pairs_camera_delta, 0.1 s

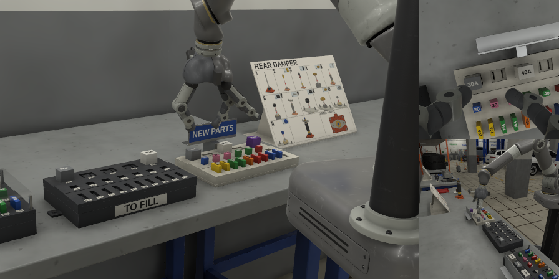R -14 -44 1311, -6 88 48, 91 -14 38, 43, tips 0 -35 175, 30 121 160, 0 32 178, -30 124 158. Camera 1317, 4 -96 -29

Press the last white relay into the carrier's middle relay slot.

position x=+32 y=-8 z=+30 rotation rx=-1.7 ry=-5.7 rz=-2.2 thumb thumb_x=+0 thumb_y=+0 thumb_z=+0 index index_x=+0 index_y=+3 index_z=-3 middle middle_x=+0 middle_y=+0 middle_z=+0 ring ring_x=+0 ring_y=+1 ring_z=+0
